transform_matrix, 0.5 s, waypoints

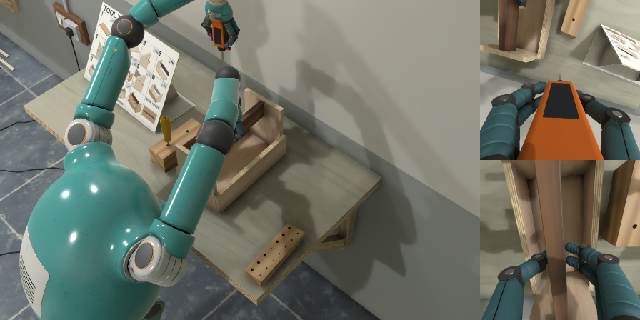R 482 164 159, -1 0 -100, -30 95 0, 18, tips 0 -19 145, 12 16 146, -12 16 146. L 582 386 343, 2 1 -100, -52 86 0, 35, tips 0 26 144, 12 -26 146, -12 -26 146. Base. Camera -136 -1044 1605, 31 58 -76, 86 -50 -3
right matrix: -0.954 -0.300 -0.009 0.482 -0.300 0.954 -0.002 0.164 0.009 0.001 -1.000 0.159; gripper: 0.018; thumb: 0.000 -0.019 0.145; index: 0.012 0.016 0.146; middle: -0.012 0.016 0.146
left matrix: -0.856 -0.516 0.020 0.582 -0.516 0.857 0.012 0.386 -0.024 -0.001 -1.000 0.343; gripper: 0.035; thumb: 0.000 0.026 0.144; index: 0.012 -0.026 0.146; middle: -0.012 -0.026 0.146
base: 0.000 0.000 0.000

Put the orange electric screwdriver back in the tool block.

right matrix: -0.954 -0.301 -0.010 0.480 -0.301 0.954 -0.003 0.164 0.011 0.000 -1.000 0.157; gripper: 0.041; thumb: 0.000 -0.029 0.145; index: 0.012 0.028 0.147; middle: -0.012 0.027 0.147
left matrix: -0.856 -0.516 0.022 0.582 -0.516 0.857 0.011 0.385 -0.025 -0.002 -1.000 0.345; gripper: 0.020; thumb: 0.000 -0.010 0.127; index: 0.012 0.002 0.136; middle: -0.012 0.004 0.134
